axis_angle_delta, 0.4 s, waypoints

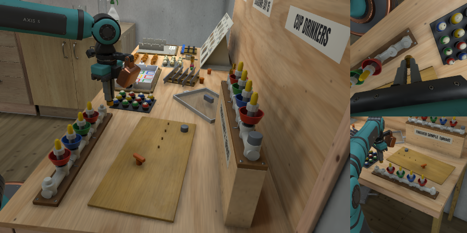R 474 198 100, 0 -1 -100, 35 94 0, 9. Camera 729 -625 496, -3 88 -48, 100 6 6

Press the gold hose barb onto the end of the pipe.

position: -3.6 1.4 -0.2; rotation: 0.07 0.06 1.00 4.7; gripper: 0.0
